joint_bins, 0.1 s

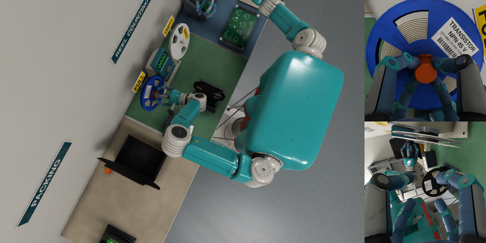R joints 36 47 -4 65 117 -97 158, 503 -332 229, 4 95 -32, -83 -15 -54, 46, tips 0 -30 123, 29 0 123, 0 30 123, -30 0 123. L joints 94 26 -116 107 -163 95 155, 543 116 168, 95 17 -26, 18 36 92, 19, tips 0 18 120, 18 0 120, 0 -14 119, -15 0 120. Torso joints 492. Base. Camera 310 336 1279, 6 -13 -99, -91 -41 0

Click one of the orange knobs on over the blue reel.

127 128 129 130 128 128 129 94 128 128 128 128 128 128 128 128 128 128 128 128 129 129 129 133 128 132 129 9 128 128 128 128 128 128 128 128 128 128 128 128 128 128 128 128
